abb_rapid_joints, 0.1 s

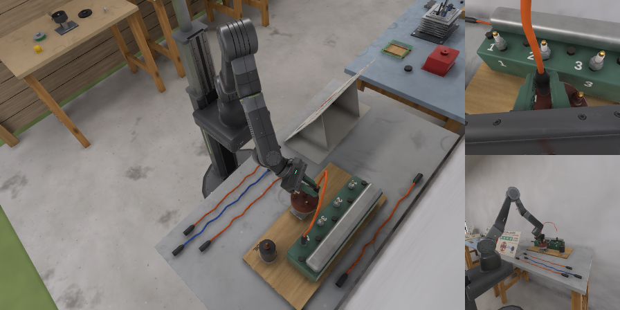R joints 25 40 95 87 37 -119, 599 -110 1008, 75 31 -58, 38 -92 0, 19. Torso joints 530. Base. Camera 873 -585 1976, -50 32 -80, 68 72 -14
MoveAbsJ [25.3,39.7,94.9,87.2,36.9,-119.1], vmax, fine, tool0;
g_MoveTo 18.7;
Set_torso [529.5];
Set_base [0.0,0.0,0.0];

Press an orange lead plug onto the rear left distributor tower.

MoveAbsJ [25.2,39.6,95.0,87.2,36.8,-119.0], vmax, fine, tool0;
g_MoveTo 33.7;
Set_base [0.1,0.2,0.0];
